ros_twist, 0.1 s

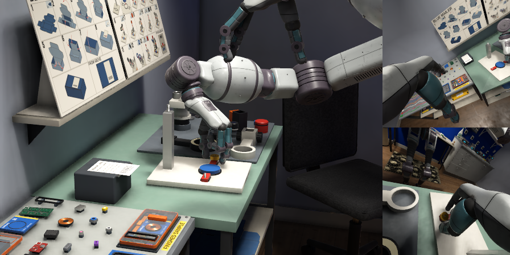R 744 11 45, 0 2 -100, -83 56 1, 26, tips 21 26 153, 22 90 155, 9 54 93. L 567 445 426, 0 0 -100, -100 0 0, 119, tips 22 14 152, 30 -130 154, 6 -130 154. Base. Camera 436 1715 662, 21 -93 -30, -98 -22 1

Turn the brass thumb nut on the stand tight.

right_twist: {linear: {x: 0.000, y: 0.000, z: 0.000}, angular: {x: 0.00, y: 0.00, z: 0.00}}
right_gripper: {position: 0.020}
right_thumb: {thumb_x: 0.000, thumb_y: 0.000, thumb_z: 0.000}
right_index: {index_x: 0.005, index_y: -0.011, index_z: 0.000}
right_middle: {middle_x: 0.000, middle_y: 0.000, middle_z: 0.000}
left_twist: {linear: {x: 0.000, y: 0.000, z: 0.000}, angular: {x: 0.00, y: 0.00, z: 0.00}}
left_gripper: {position: 0.119}
left_thumb: {thumb_x: 0.000, thumb_y: 0.000, thumb_z: 0.000}
left_index: {index_x: 0.000, index_y: 0.000, index_z: 0.000}
left_middle: {middle_x: 0.000, middle_y: 0.000, middle_z: 0.000}
cmd_vel: {linear: {x: 0.000, y: 0.000}, angular: {z: 0.00}}
